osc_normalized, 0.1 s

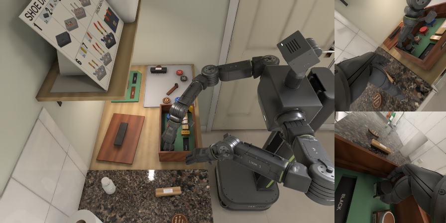R 599 141 66, 5 9 -99, 49 87 10, 46, tips 13 10 105, 20 69 106, 6 69 105, -8 34 55, -18 33 50. L 468 285 191, 0 0 -100, -97 25 0, 81, tips 13 10 103, 18 -89 104, 3 -90 105, -11 -90 102, -24 -88 86. Base. Camera 576 732 1088, 3 -63 -78, -100 -1 -3

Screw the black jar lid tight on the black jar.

[-0.001, 0.001, -0.002, -0.013, 0.004, 0.005, -0.11, -0.001, 0.020, 0.000, 0.000, -0.016, 0.000, 0.000, -0.015, 0.000, 0.000, 0.000, 0.000, 0.000, 0.000, 0.000, 0.000, 0.000, 0.000, 0.000, 0.000, 0.000, -1.00, 0.000, 0.000, 0.000, 0.000, 0.000, 0.000, 0.000, 0.000, 0.000, 0.000, 0.000, 0.000, 0.000, 0.000, 0.000, 0.000, 0.000, 0.000]
